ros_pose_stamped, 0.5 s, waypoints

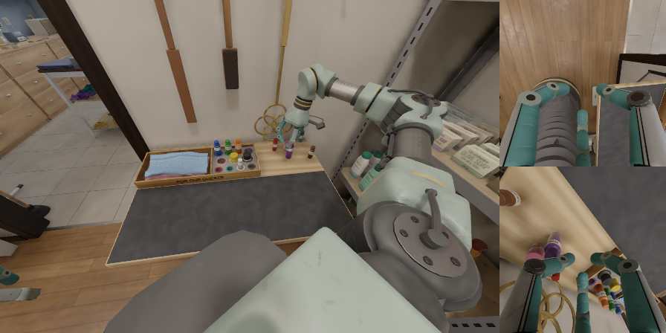R 445 -494 122, 4 20 -98, 17 96 20, 29, tips 0 -22 147, 19 11 147, -20 11 146. L 389 300 145, 18 1 -98, 98 1 18, 48, tips 0 32 147, 27 -16 147, -28 -16 147. Base. Head -36 46. Camera 90 -48 545, 56 -40 -72, -58 -81 0
right_pose: {position: {x: 0.4454, y: -0.4935, z: 0.1217}, orientation: {x: 0.089, y: 0.991, z: 0.099, w: 0.011}}
right_gripper: {position: 0.0288}
right_thumb: {thumb_x: 0.0000, thumb_y: -0.0222, thumb_z: 0.1466}
right_index: {index_x: 0.0194, index_y: 0.0111, index_z: 0.1466}
right_middle: {middle_x: -0.0197, middle_y: 0.0114, middle_z: 0.1462}
left_pose: {position: {x: 0.3895, y: 0.3004, z: 0.1452}, orientation: {x: 0.701, y: 0.708, z: 0.066, w: 0.062}}
left_gripper: {position: 0.0479}
left_thumb: {thumb_x: 0.0000, thumb_y: 0.0317, thumb_z: 0.1466}
left_index: {index_x: 0.0274, index_y: -0.0157, index_z: 0.1469}
left_middle: {middle_x: -0.0280, middle_y: -0.0164, middle_z: 0.1471}
base: {forward: 0.0000, left: 0.0000, turn_left: 0.000}
head: {pan: -0.621, tilt: 0.800}

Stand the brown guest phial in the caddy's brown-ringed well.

right_pose: {position: {x: 0.3995, y: -0.6188, z: 0.1130}, orientation: {x: 0.072, y: 0.997, z: 0.001, w: 0.001}}
right_gripper: {position: 0.0285}
right_thumb: {thumb_x: 0.0000, thumb_y: -0.0216, thumb_z: 0.1466}
right_index: {index_x: 0.0192, index_y: 0.0109, index_z: 0.1466}
right_middle: {middle_x: -0.0192, middle_y: 0.0110, middle_z: 0.1462}
left_pose: {position: {x: 0.3896, y: 0.3003, z: 0.1452}, orientation: {x: 0.701, y: 0.708, z: 0.065, w: 0.062}}
left_gripper: {position: 0.0480}
left_thumb: {thumb_x: 0.0000, thumb_y: 0.0319, thumb_z: 0.1466}
left_index: {index_x: 0.0274, index_y: -0.0155, index_z: 0.1470}
left_middle: {middle_x: -0.0272, middle_y: -0.0158, middle_z: 0.1470}
base: {forward: -0.0001, left: -0.0001, turn_left: 0.001}
